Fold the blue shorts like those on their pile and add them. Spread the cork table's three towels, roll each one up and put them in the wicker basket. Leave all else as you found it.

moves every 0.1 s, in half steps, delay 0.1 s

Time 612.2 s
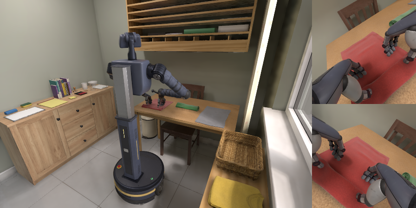C523 R505681663475597499534509594040t515519625i521574625m504575625r488575621l473577609e564621580 L476681679512597478436491424040t515481624i521426625m504426626r487425621l472423609e382597681

R491478484504500498500 L493478484504500498500
R489482481504500498500 L489482481504500498500
R491490486 L493490486
L496498494
L500500500
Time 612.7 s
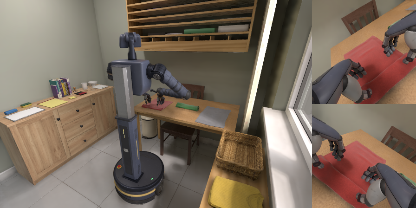C523 R504676659478597504534504594040t515519625i521574625m504575625r488575621l473577609e564622578 L475676676514597483436496424040t515481624i521426625m504426626r487425621l472423609e378597679

hold
R500500498502500500500t500505500i500496500m500496500r500496500l500497500 L500500498502500500500t500495500i500504500m500504500r500504500l500504500
R491498484508500496500i500498500m500499500r500495500l500495500e499502490 L491498484508500496500t500496500i500501500m500501500r500505500e490504493
R483496471514500491500t501509499i500496500m500498500 L482498469514500493500t500492499i500503500m500503499
R478502463516500491500t500502500i500499500 L478502461516500491500t500499500i501500500m500501500
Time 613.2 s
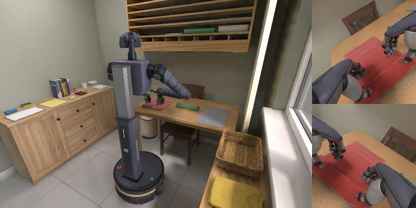C523 R503676659479598506534502594034t515522625i521571625m504572625r488572621l473574609e564622577 L474676675516598485436498424035t515478624i521428625m504428626r487428621l472426609e377598679

R478510465518500491500t500505499i500496500m500497500 L480508463517500489500t500497500i500503500m500502500l500501500
R483522473517500489500t499497500i501500500 L484522469517500489500t500502500i500502500
R487532481517500489500 L489532477517500489500t500497500
R493534488517500489500i500501500 L493532488517500489500t500502500
R496528494516500491500 L498528496516500491500
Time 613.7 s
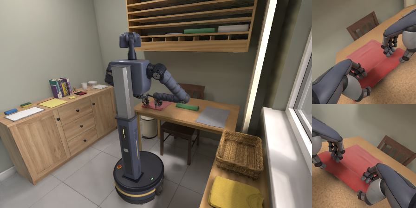C523 R498680651489597522534483593030t515525624i521569625m504570625r488570621l473572609e560627569 L470680666525597501436517425030t515475624i521430625m504430625r487430621l472428609e371607671

R498522498512500493500 L500522498512500493500
R500516500508500496500e496504498 L500516500508500496500
R502508502 L500508500504500498500
R502502502502500500500 L500504502
hold
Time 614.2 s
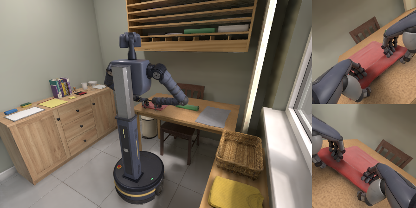C523 R498685651494595531532473591031t515523624i521570625m504570625r488570621l473572609e557630566 L470685666530595510437527427031t515477624i521431625m504430625r487430621l472428609e370612666

L500500500
Rt500504500i500496500m500496500r500496500l500496500 L500500500502500498500t500497500i500503500m500504500r500503500l500505500
R502502504506500496500i500495500m500495500r500495500 L502500504508500496500t500496500i500504500m500505500r500504500e502502500
R504502506514500491500t500504500i500495500m500495500r500495500l500495500 L502502506512500493500t500496500i500504500m500505500r500504500l500505500
R504502504516500491500t500504500i500495500m500495500r500495500l500495500 L502502506514500491500t500496500i500504500m500505500r500504500l500505500
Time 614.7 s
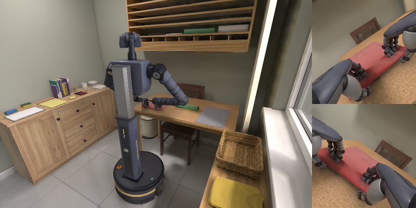C523 R499686652495594533532470590025t515526624i521567625m504566625r488567621l473569609e557630566 L470686667531594512438530428027t515474624i521433625m504433625r487432621l472431609e370613666

R504500502512500493500i500495500m500495500r500495500l500495500 L500500506512500493500t500497500i500504500m500505500r500504500l500505500
R504498504496500502500t500504500i500495500m500495500r500495500l500495500 L502496508498500502500t500497500i500504500m500505500r500504500l501505500
R506496508481500511500t500504500i500494500m500495500r500495500l500495500 L504496508481500511500t500496500i500505500m500505500r500504500l501505500
R509494512473500515500t500504500i500494500m500495500r500495500l500495500 L504494510473500515500i500505500m500505500r500504500l500505500
R506494510471500517500t500505500i500494500m500495500r500495500l500495500 L505494512471500517500t500496500i500505500m500505500r500504500l500504500
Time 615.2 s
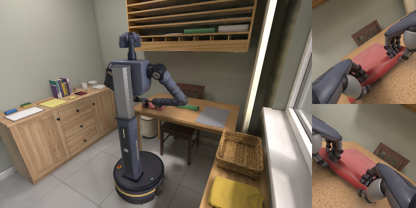C523 R500685653496594534532469590014t515531624i521559626m504559625r488559622l473562609e557630566 L470685669532594513438531428015t515470624i521439625m504440626r487439621l473439609e370612666

R504494506471500517500t500506500i500493500m500494500r500495500l500495500 L504496508471500517500t499496500i500505500m500506500r500504500l500505500
R504496506473500515500t500507500i500492499m500494500r500495500l500494500e520478531 L502496506473500515500t499496500i500505500m500506500r500504500l500505500e524464535
R504498506473500515500t499503499i500491498m500493499r500494500l500494500 L502496504473500515500t500496500i500505500m500506499r500504500l500505500
R504498504473500515500m500491498r500494500l500494500 L502498504473500515500t500495500i500506500m500507499r500504500l500505500
R502498502483500511500t499509498m500496498r500495500 L502498504483500511500t500494500i500506499r500504500l500505500
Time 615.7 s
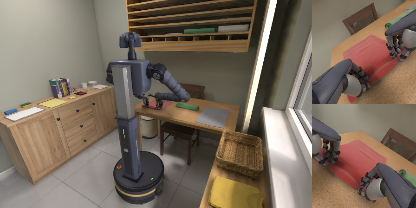C523 R501684654481598509534498594006t517532626i521552626m504554627r488552622l472553610e562625573 L471684670517598488436502423003t515465625i521446626m504448626r487445621l472447609e375603675

Rt499515496i499495498 Lt500493499i500506498r500505500
Rt500519495i499493497m501497497 L498500498i500504499r500506500
Rt500518495i499492497 Lt501488497i499506498m501505498
Rr500499499 Lt501484495i499509497m501506497
Lt501483494i499510496
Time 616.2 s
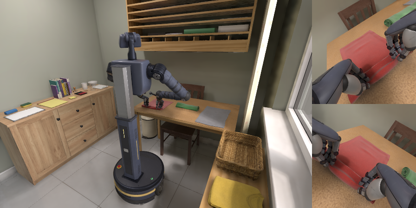C523 R501684654476597501534507594004t517533625i522551626m504553626r487548622l472549610e563623575 L471684670513597480436493424000t515465626i522448626m504450627r487452622l472452609e378601677

Lm500506497
R500498500496500500500t499517495 L500498502498500502500
R504492504490500504500 L502490506492500504500
R509486512486500509500 L505486512486500509500
R511484515484500509500 L509484518485500511500
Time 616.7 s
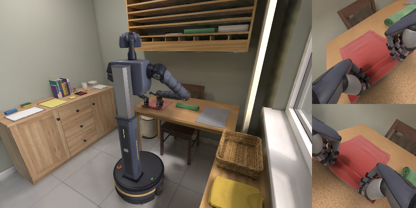C523 R501683654475597498534511593004t517534626i522551626m504553626r487548622l472549610e563623577 L471683670511597478436490424000t516464625i522449626m503451626r487453621l472452609e378599678

R513486517484500509500 L511486519484500509500
R513488519484500509500 L511488521484500509500
R511490517486500507500 L509490520486500509500e529468519
R506494510492500504500m500495498 L507494512
hold
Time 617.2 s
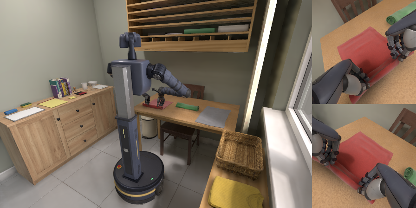C523 R503680658467593485533526591004t517534626i522551626m504553626r487547622l472549610e565618583 L473680675503593464438474426000t516464625i522449626m503451626r487453621l472452609e385591684

hold
hold
R506500510494500502500 L505500512492500504500
R513500521486500507500 L511498523486500509500
R517500527484500509500e502482532 L515500529484500509500
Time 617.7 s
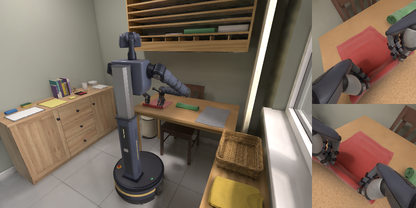C523 R504679659466592482532529590003t517534626i522551626m503552626r487547622l472549610e565618584 L474679676502592461438471427000t516464625i522449626m503451626r487453621l472452609e387590685

R517502527484500509500 L515502527484500509500
R515504525484500509500 L513504525484500509500i498509497e539486510
R515504521484500509500m501495498 L511504523484500509500e538490508
R513506517488500507500 L511506521488500507500
R511508517492500504500 L511508519492502504500
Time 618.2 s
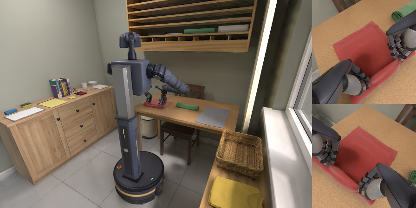C523 R507680665458585469529545585003t517534626i522551626m504552626r487547622l472549610e564615592 L478680682494585448441455433000t515464625i521449626m503452626r487453621l472452609e397586687

R509510512 L507510514
R506510508i499490496 L504510510
R504506504
hold
hold
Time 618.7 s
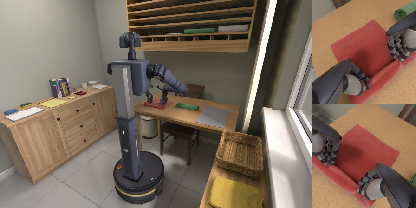C523 R509682668456583466528548583003t517534626i522551626m504552626r487547621l472549610e563615594 L480682685492583445442451435000t515465625i521449626m503452626r487453621l472452609e401588687

R502502504506500496500 L500504504508498498500
R502504506514500491500t499513496i498495498m500499498r500504501l499504500 L502504508514498493500t501488496i499504498m501500499r500496501l499496501
R504504506519500489500t498500498i499508500m500510499r499514502l498512501 L504502508519500489500t500501499i500489502m500489501r499486502l498488502
R504502506521500487500t498488499i500519500m500516500r499523501l499524501 L504502506523502487500t500513499i500480500m500479500r499477501l499476501
R502502506523500487500t498484499i499521499m500519500r500522499l501523499 L504502504523500485500t499518499i500479499m500478499r500476501l501476499
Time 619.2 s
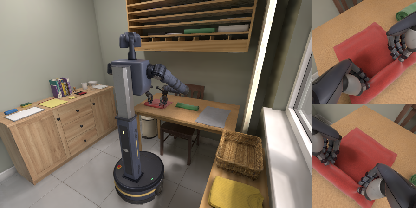C523 R510683670461588474531539587005t517535625i522554626m504556626r487552623l471554610e563616593 L480683687497588453440460430001t516463625i521446626m504448626r487448622l471447610e399588687

R500500506525498487500t498486500i499516499m500513500r501514499 L504500504523500485500r501486499l502485498
R498498504523500487500t499494499i499507499 L504498502521500487500t500507500m501493499r501494499l502493499e480514493
R498496504521500489500t500499500 L504496500521500489500
R500492502518500491500 L502492500519500489500m500499500
R500486502516500491500 L502486500515500489500
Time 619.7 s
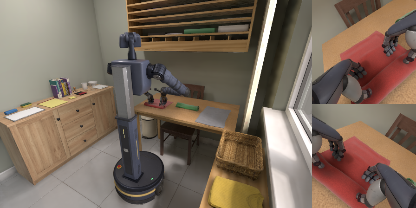C523 R511683672472596494534516593040t515519624i521575625m504574626r487574622l472576609e563618587 L482683689508596472436484425040t515481624i521425625m504426625r487425622l472423609e393591685

R496480498512500493500e506498494 L500480498512500493500
R494478492506500496500 L496478492
R491478484504500498500 L491478484504500498500
R489482481504500498500 L491480480504500498500
R491488486 L493490484502500498500
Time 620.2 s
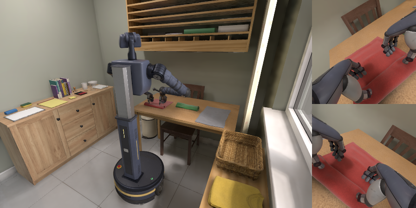C523 R510678671477597503534505594040t515519624i521575625m504574626r487574622l472576609e564618585 L481678687513597482436494424041t515481624i521425625m504426625r487425622l472423610e387593684

hold
L500500500
hold
R500500500
hold
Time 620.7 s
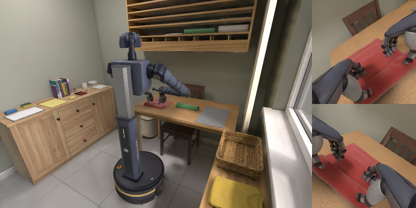C523 R509676670478597504534504594040t515519624i521575625m504574626r487574622l472576609e565618584 L481676686514597482436496423041t515481624i521425625m504426625r487425622l472423610e385593683

R498500498
R498500498 L500500498
hold
hold
hold
R491498484508500496500t500502500m500499500r500498500l500497500 L491498484508500496500t500497500i500501500r500503500l500503500
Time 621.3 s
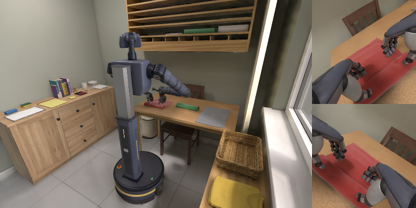C523 R509676669478597504534504594040t515519624i521575625m504574626r487574622l472576609e565619584 L481676685514597482436496423041t515481624i521425625m504426625r487425622l472423610e385593683

R483496471516500491500t500506499i500498500m500498499 L483496471518500491500t500493499i500503500m500501500
R478500465519500487500t500502500m500497500 L478500467521500489500t500498500i500501500m500501500
R480508467521500487500t500502500i500499500m500499500 L480508467521500487500t500495499i500503500m500502500e469536472
R485522473521500489500t500506499i500498500m500498500 L485522473521500487500t500501500i500501500m500500501
R489532479521500489500t500501500i500500501m500499500 L489532481521500487500t500496500i500503500m500501500
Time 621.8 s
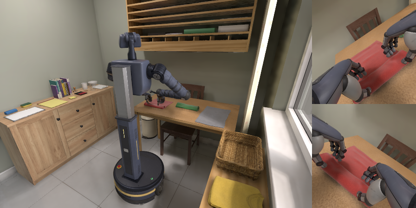C523 R505677663486598517534489593035t515523624i521573625m504572625r487572622l472574609e563623577 L477677679522598496436512424034t515477624i521427625m504427625r487428622l472425610e378600678

R491532486521500489500t500504499i500498500m500498499 L493532488519500489500t500502501i500501500m500501500
R496528494519500489500t500496501m500501500e483518483 L498526494517500489500i500499500
R498522500514500491500m500501500 L500522498516500491500i500499500
R500516502510500494500 L500518500510500494500
R502508502
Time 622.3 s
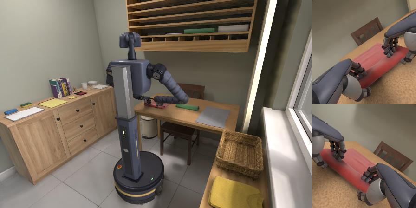C523 R504684661495594534532469590033t515524624i521571625m504571625r487572622l472574609e558629570 L476684677532594513438531428034t515477625i521429625m504428625r487428622l472426610e375611670

hold
L502500500
hold
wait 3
L500500502
hold
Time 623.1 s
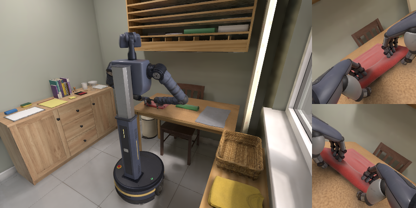C523 R504685661497593536531467589034t515523625i521571625m504572625r487572622l472574609e557629570 L476685677533593515439533428034t515477625i521429625m504428625r487428622l472426610e375612669

L500500500502500500500
hold
hold
R502502504508500496500t500506500i500496501m500496501r500494500l500494500 L500500504508500496500t500494500i500505500m500505500r500506500l500504500
R506502506516500491500 L502502506514500491500
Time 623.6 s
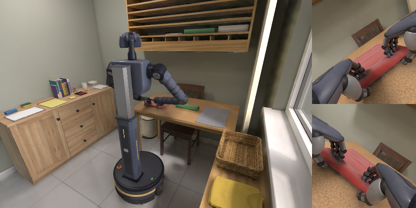C523 R504685661497593537531466589034t515523625i521571625m504571625r487572622l472573609e557629570 L476685678534593516439534429034t515477625i521429625m504428625r487428622l472426610e375612669

R504502504518500491500t500506500i500495500m500495500r500494499l500495500 L500502506516500491500t500494500i500505500m500505500r500506500l500504500e499514488
R504500504514500493500t500505500i500493500m500494500r500494499l500495500 L500500504514500493500t500495500i500505500m500505500r500506500l500505500
R504498504498500502500t500505500i500493500m500494500r500494500l500495500 L502498508498500500500t500495500i500505500m500505500r500506500l500505500
R506494508481500511500t500505500i500494500m500494500l500495500 L504496510481500511500t500495500i500505500m500505500r500506499l500506500
R506494510473500515500t500505499i500493499m500494499r500495500l500495500 L505492512475500515500t499495500i500506500m500505500r500506499l500506500
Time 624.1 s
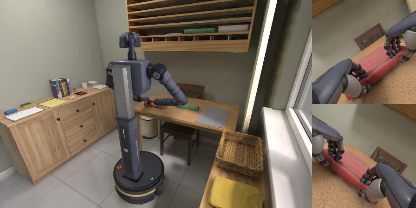C523 R505685663500590543530459586017t515531625i521562626m504563626r487562622l472564609e556631568 L477685679537591521440540431017t516469625i521437626m504437626r487439622l472434610e374614667

R506494508471500515500t500506499i500493499m500493499r500494500l500496500 L504494510473500515500t499494500i500506500m500506500r500506500l500506500
R506494508471500515500t499506499i500493499m500494499r500495500l500495500e522474533 L502494508471500517500t499493500i500506500m500506500r500505500l500506500
R506496508473500515500i500494500m500494500r500494500l500495500e522474533 L502494508471500517500t500492499i500507499m500506499r500505500l500506500
R506498506473500515500t500505500i500494500m500495500r500494500l500495500e518476531 L502494508473500517500t500490499i500508499m500507499r500506500l501506500
R506498504473500515500t500505500i500493500m500494500r500494500l501495500 L502496506475500515500t500493498i500509499m500507499r500505500l501506500
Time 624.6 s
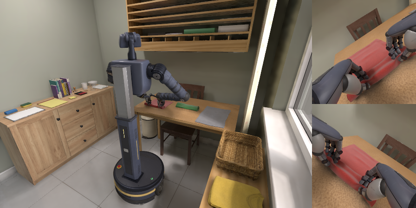C523 R506684664486597518534488593005t515535625i521555626m504556626r487554622l472556609e561625576 L477684681522597496436512424009t515466626i522442626m504443626r487447622l472443610e378605675

R504498500483500511500t500507500i500492498m500493499r500493499l501495500 L500498504482500509500i499503499m500507499r500505500l500506499e521470521
R500500498t500506499m500492499l500495500 Lt500491497i499504498m500503498l500505499
Rt500509497m500496498 Lt500485496i499508497m501504497
Rt500514496i499492497m500496497 Lt500480495i499509497m501505497
Rt501519494i499490496m500495497 Lt501477494i499510497
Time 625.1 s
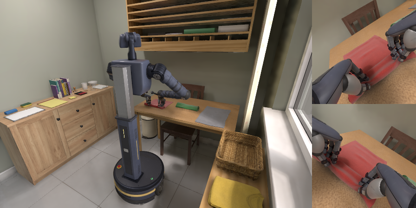C523 R506683664480598508534499594002t515534626i522551626m504552627r487547622l472549609e563622579 L477683681517598486435501424006t515467626i521447626m504446626r487452622l472451609e382599680

Rt501519494i499489496 L500500500
R502498500496500500500 L500496502498500502500
R506490506488500505500 L502488508490500506500i499511496m500506497
R509484512482500509500 L507484514485500511500
R511484515481500511500 L509484518481500513500m500507497
